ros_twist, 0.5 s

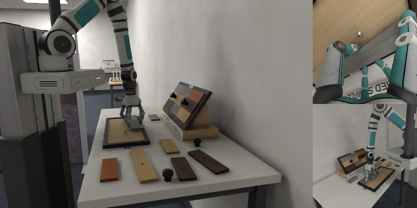R 282 296 32, 6 2 -100, 93 37 7, 60, tips 0 -36 147, 106 -34 135, 23 31 147, -23 31 147, -106 -34 135. Base. Camera 622 -796 364, -18 96 -21, 98 18 -2

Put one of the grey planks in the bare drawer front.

twist: {linear: {x: 0.000, y: 0.000, z: 0.000}, angular: {x: 0.00, y: 0.00, z: 0.00}}
gripper: {position: 0.063}
thumb: {thumb_x: 0.000, thumb_y: -0.008, thumb_z: 0.002}
index: {index_x: 0.000, index_y: 0.000, index_z: 0.000}
middle: {middle_x: 0.003, middle_y: 0.004, middle_z: 0.002}
ring: {ring_x: -0.003, ring_y: 0.007, ring_z: 0.001}
little: {little_x: 0.000, little_y: 0.000, little_z: 0.000}
cmd_vel: {linear: {x: 0.000, y: 0.000}, angular: {z: 0.000}}
